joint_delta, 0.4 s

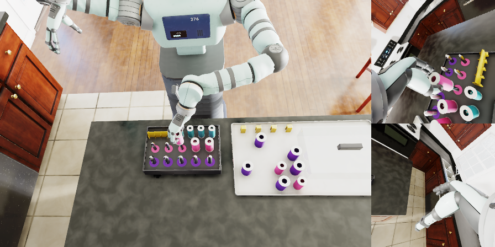R joints 150 100 -93 114 -143 149 -170, 328 -358 465, 0 0 -100, 83 -56 0, 81, tips 13 -10 103, 18 89 104, 3 90 105. L joints 94 37 -75 92 89 -72 69, 525 -38 171, 0 0 -100, -84 55 0, 26, tips 13 -21 104, 18 -60 105, 3 -59 104. Torso joints 304. Base. Camera 952 82 1046, -47 -9 -88, -2 100 -10

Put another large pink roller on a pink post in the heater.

R500501500500500499500500 L490499497500490507496485t501489497i500509498m500503499 B500500500
